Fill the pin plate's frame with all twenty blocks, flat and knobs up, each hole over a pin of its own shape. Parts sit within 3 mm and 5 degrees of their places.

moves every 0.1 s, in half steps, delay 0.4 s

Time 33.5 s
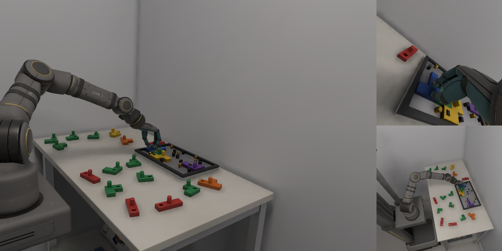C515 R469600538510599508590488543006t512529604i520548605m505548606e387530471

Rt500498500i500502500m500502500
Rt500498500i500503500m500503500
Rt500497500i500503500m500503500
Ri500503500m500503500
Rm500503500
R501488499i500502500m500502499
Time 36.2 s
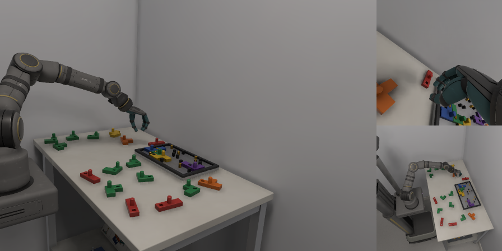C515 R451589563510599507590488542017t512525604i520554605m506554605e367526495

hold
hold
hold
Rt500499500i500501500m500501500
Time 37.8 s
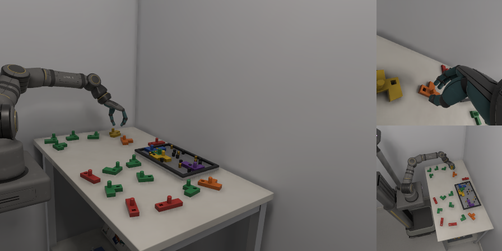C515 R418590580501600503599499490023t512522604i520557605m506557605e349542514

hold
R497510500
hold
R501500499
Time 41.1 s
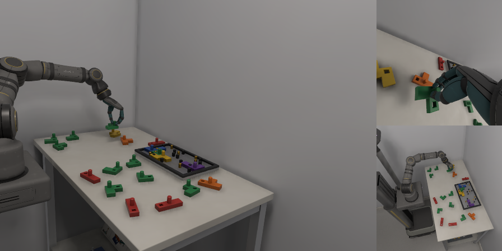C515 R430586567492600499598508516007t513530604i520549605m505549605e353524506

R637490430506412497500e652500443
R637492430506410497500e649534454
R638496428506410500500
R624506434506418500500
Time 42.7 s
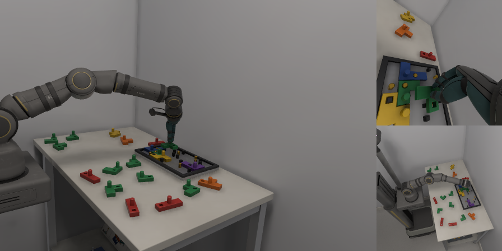C515 R488591536500600496507504600007t514529605i520549605m506549605e417534485

R499498501
hold
hold
Rt499504499
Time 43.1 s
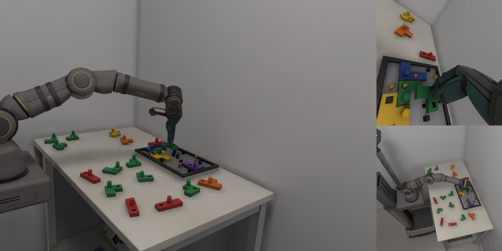C515 R488591536500600496507504600007t514529605i520549605m506549605e417534485

hold
hold
R500504500499494499500
R500508500496488499500
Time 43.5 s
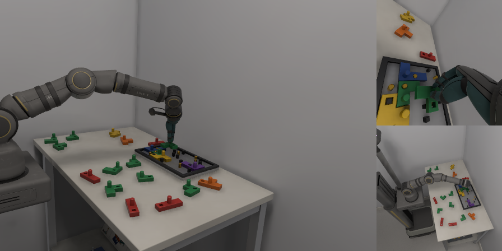C515 R488591536500600496507504600007t514529605i520549605m506549605e417534485

R500512500494484500500
R499514501494484500500
R499516499
R500518500
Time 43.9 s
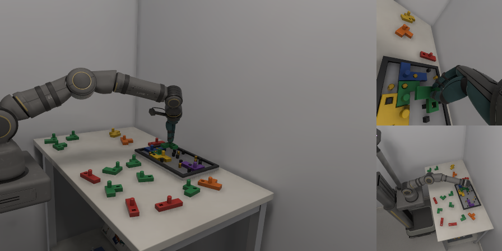C515 R488591536500600496505504600007t513529605i520549605m506549605e417534485

R500518500
R500516500
R501516499
R501518499
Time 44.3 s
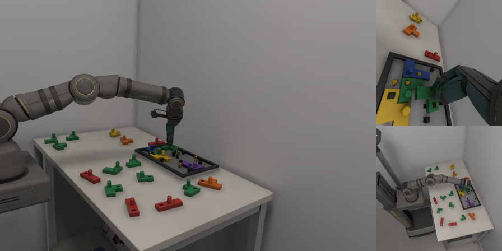C515 R488594536501600493497507600007t513529605i520549605m506549605e419539485

R503520497
R501518499
R499512499
hold
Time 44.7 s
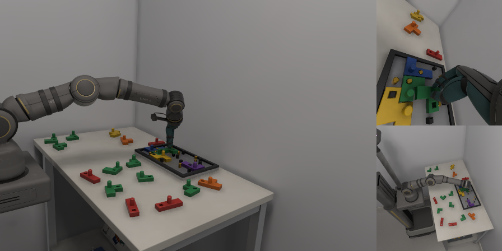C515 R488597536501600493497507600007t513529605i520549605m506549605e419539486

hold
hold
R501498499t499504499m500498499
R501496499t500501500i500499500m500499500
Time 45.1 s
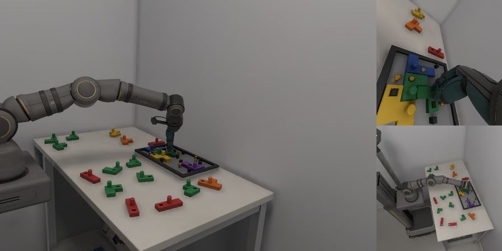C515 R488600536501600493497507600007t513529605i520548605m506549605e420540486

Rt500499500i500501500m500501500
Rt500499500i500502500m500501500
R500498500t500498500i500503500m500502500
Rt500497500i500503500m500503500
Rt500497500i500503500m500504500
Ri500503500m500503500
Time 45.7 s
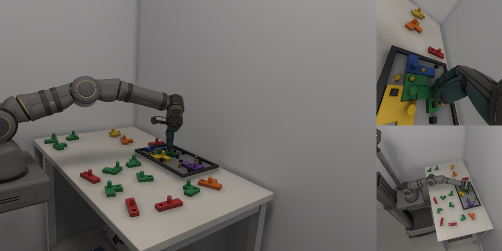C515 R488600536501600493497507600008t513528605i520549606m506549605e419540486

R500494500
R500470500t500497500i500504500m500503500
R497446503m500503500
R482440514500506500500
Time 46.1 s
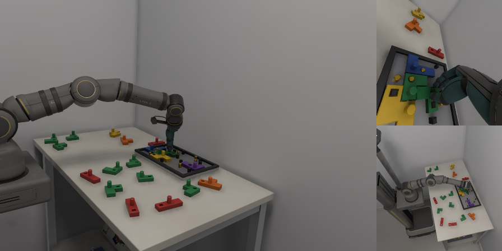C515 R488600536501600493497507600015t513525605i520552605m506553605e419540486

R463450532503516500500
R432470560506530500500
R405486584506540500500e399410543
R385494601506548500500
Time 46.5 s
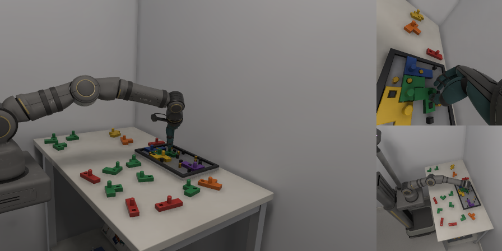C515 R488596537501600493497507600021t513523605i520556605m506556605e419539485

R378498605507550498500
R376498607507552498500
R376500607507552498500
R378498608506552497500
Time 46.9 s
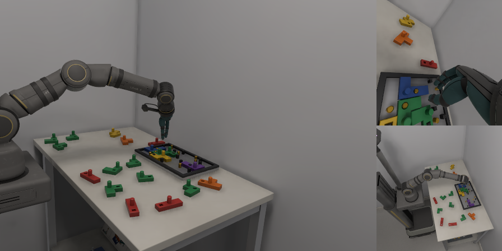C515 R476589548500600495515505599022t513522605i520557605m506557605e403523492

R378500608507552495500e375514554
R378500608507552495500
R377500609507552495500
R375500611505552494500
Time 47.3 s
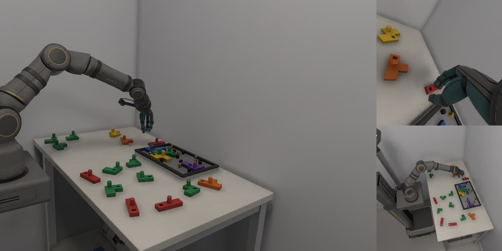C515 R457589564500600499541501591022t513522605i520557605m506557605e389517496

R378504608505552494500
R393520594505546494500
R414534574505536494500
R447542546504524496500
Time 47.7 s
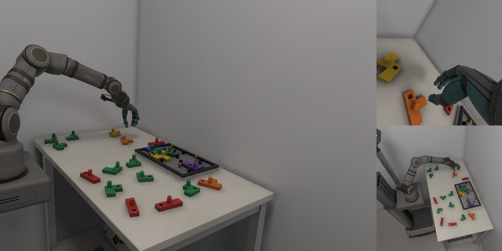C515 R436590582502600502567497574022t513522605i520557605m506557605e368521505

R473536524
R490524508
hold
R500502500
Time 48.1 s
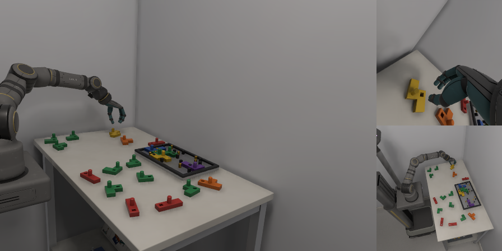C515 R417592599506600503584493553022t513522605i520557605m506557605e354539514

hold
hold
hold
hold
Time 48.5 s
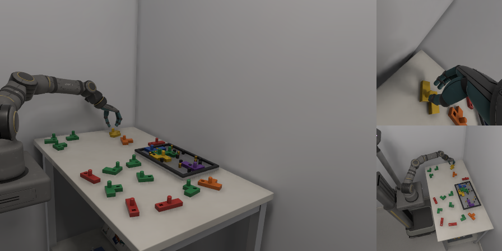C515 R414597602508600504587491548022t513522605i520557605m506557605e353544515

hold
R503498497
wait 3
R501516499t500505500i500497500m500497500
R501532499499502501500t500507500i500495500m500495500
R501536499i500495500m500495500
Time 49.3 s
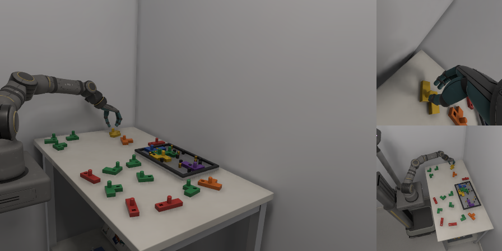C515 R414597602507600504587492549022t513522605i520557605m506557605e353544515

R501526499t500506500i500494500m500495500
R501514499t500506500i500494500m500495500
Rt500506500i500494500m500494500
Rt500502499i500498499m500499499
